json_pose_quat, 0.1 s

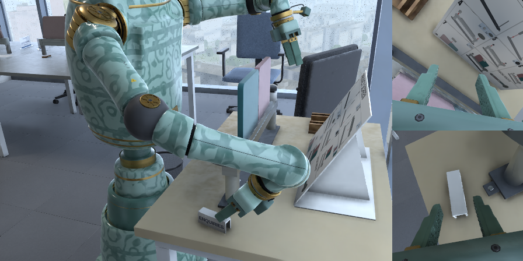R 425 -316 58, -65 18 -74, 25 97 2, 46. L 496 176 302, 34 -5 -94, 44 -87 21, 56. Base. Camera 644 -1009 559, -35 85 -38, 93 37 -4
{"right": {"position": [0.425, -0.316, 0.058], "rotation": [0.359, -0.116, -0.925, -0.055], "gripper": 0.046}, "left": {"position": [0.496, 0.176, 0.302], "rotation": [0.068, 0.955, 0.242, 0.158], "gripper": 0.056}, "base": [0.000, 0.000, 0.000]}

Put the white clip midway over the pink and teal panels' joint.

{"right": {"position": [0.424, -0.315, 0.055], "rotation": [0.364, -0.126, -0.922, -0.051]}, "left": {"position": [0.505, 0.199, 0.290], "rotation": [0.049, 0.894, 0.416, 0.157]}}
